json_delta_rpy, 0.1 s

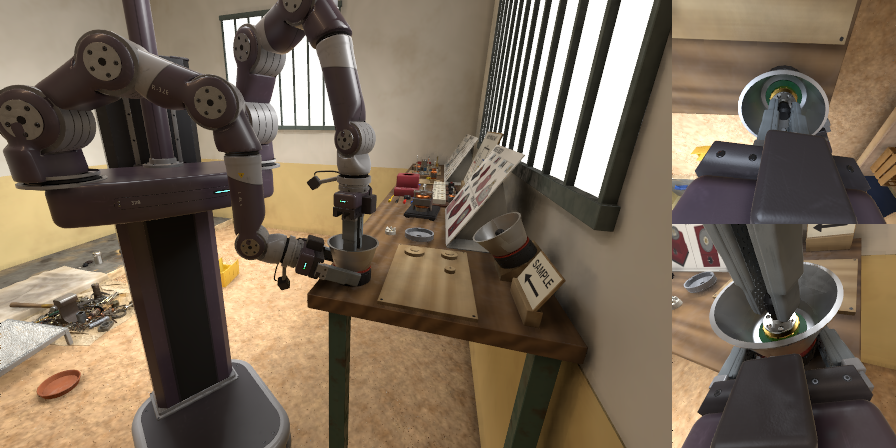R 358 261 22, 53 78 -33, 83 -56 0, 84. L 360 264 82, 0 0 -100, 38 -92 0, 18. Base. Camera 808 -161 332, -73 61 -31, 64 77 0

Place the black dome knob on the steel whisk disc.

{"right": {"grip": 0.79}, "left": {"position": {"x": 0.1, "y": -0.1, "z": -1.3}, "rotation": {"roll": 0.0, "pitch": 0.0, "yaw": -11.6}, "grip": 0.00}}
